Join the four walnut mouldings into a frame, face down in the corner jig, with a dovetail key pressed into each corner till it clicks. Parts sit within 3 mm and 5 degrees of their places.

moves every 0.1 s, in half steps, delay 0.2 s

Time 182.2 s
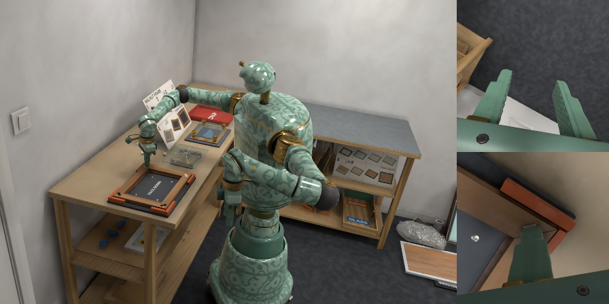C527 R424737652500600501449499586000e457663712 L521696504500600500513500401046e591656494

R502506501
R503492505500502500500
R509474522499508502500
R517462545497514505536
R529474577496524507500
R534490601496534509500
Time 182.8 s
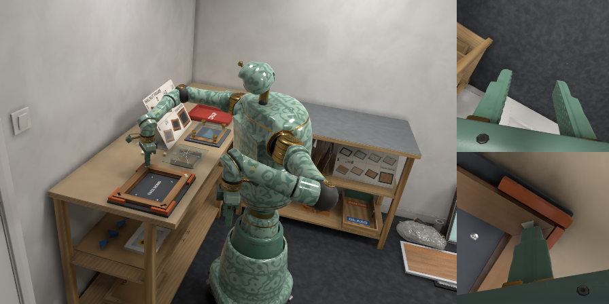C527 R425735653499600501451499587000e458662715 L520696504500600500513500401046e591656494

R538500614496538511500
R540500618497538513500
R541500613499536513500
R537500604498534511500
R527500578500526508500
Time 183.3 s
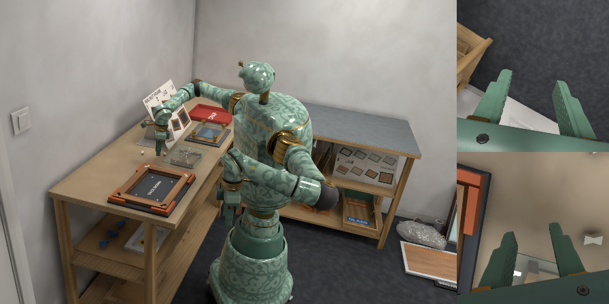C527 R434732679489599498479499598036e477661741 L521696504500600500513500401046e591656494

R515500548501516504500
R507500521500508502500
R502500508
R500500502
hold
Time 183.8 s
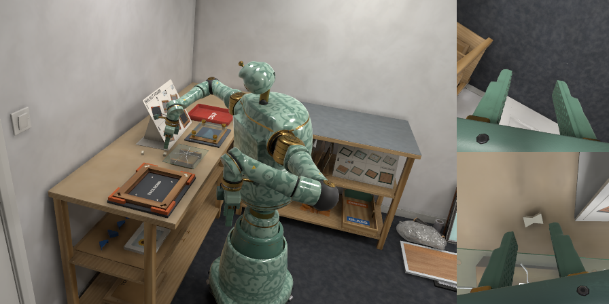C527 R440732697482598500499500600036e493661753 L521696504500600500513500401046e591656494

hold
hold
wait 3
R498518499
R495536497
R494544499500500498500
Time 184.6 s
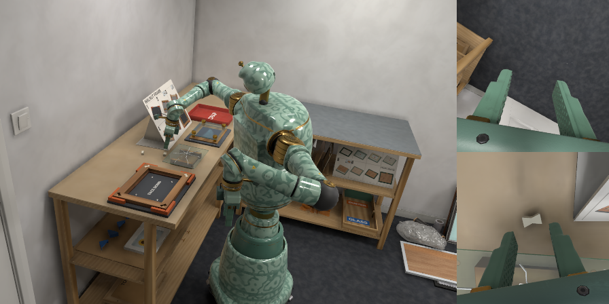C527 R440732697482598500499499600036e493661753 L521696504500600500513500401046e591656494

R494542499
R494532499
R496522501
R498512500
hold
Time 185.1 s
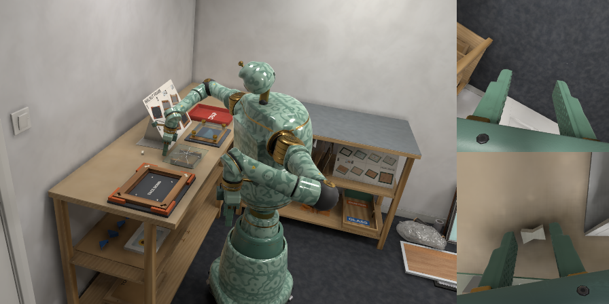C527 R438742697483599500499499600036e489662750 L521696504500600500513500401046e591656494

hold
hold
R502498501500500500464
hold
hold
hold
